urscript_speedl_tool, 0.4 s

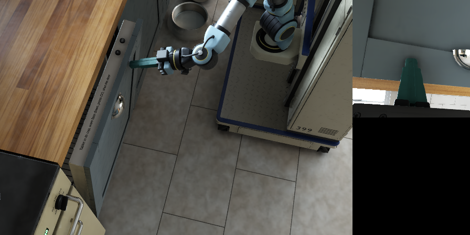R -141 1114 771, -94 33 11, -10 7 -99, 0. Camera 1934, 0 89 46, 100 0 0

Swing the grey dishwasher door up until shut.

speedl(in_tool([-0.079, -0.030, 0.164, -0.01, -0.02, 0.02]), a=5)
rq_move(255)
